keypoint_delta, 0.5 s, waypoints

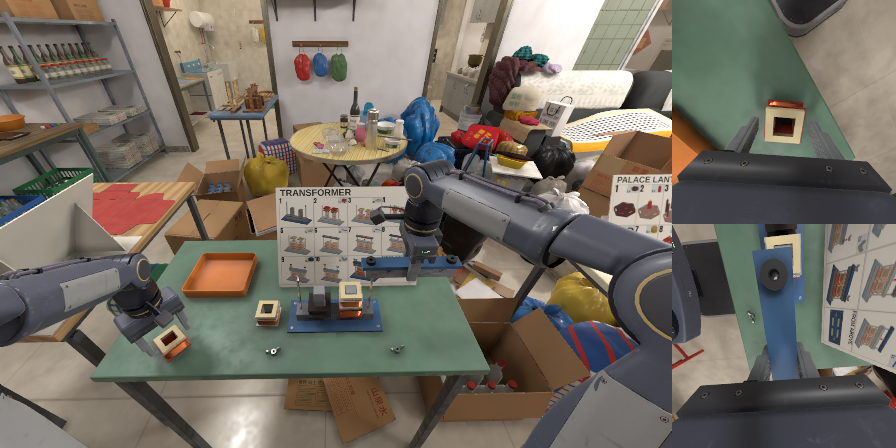R 168 434 411, 0 100 0, -2 0 100, 32. L -401 583 333, 0 100 0, -61 0 -79, 72. Base. Camera 627, 0 60 80, 100 0 0

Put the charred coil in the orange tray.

R501495499499500513499500488 L524462506501500499500500499 B500500500
